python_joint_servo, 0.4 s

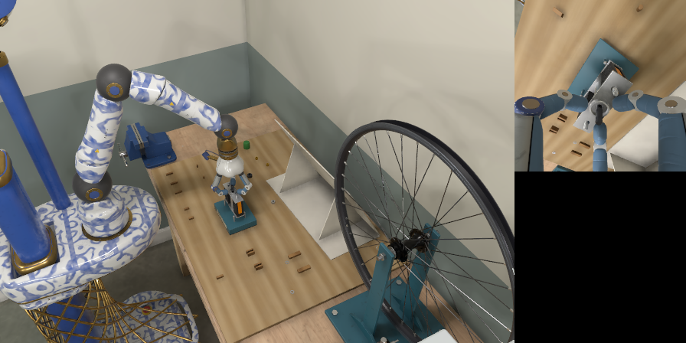R joints 3 19 -10 112 2 49 -20, 462 -95 134, 0 -3 -100, 100 9 -1, 35, tips 0 -26 132, 22 12 132, -22 13 133. Torso joints 582. Base. Camera 127 -1099 1140, 29 69 -66, 90 -42 -4
arm.servo_j([0.061, 0.332, -0.180, 1.954, 0.037, 0.857, -0.346])
arm.gripper.move(0.035)
arm.move_thumb(0.000, -0.026, 0.132)
arm.move_index(0.022, 0.012, 0.132)
arm.move_middle(-0.022, 0.013, 0.133)
torso.move(0.582)
base.move(0.000, 0.000, 0.000)

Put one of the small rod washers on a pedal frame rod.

arm.servo_j([0.136, 0.321, -0.199, 1.863, 0.045, 0.957, -0.453])
arm.gripper.move(0.023)
arm.move_thumb(0.000, -0.020, 0.132)
arm.move_index(0.016, 0.010, 0.132)
arm.move_middle(-0.016, 0.009, 0.132)
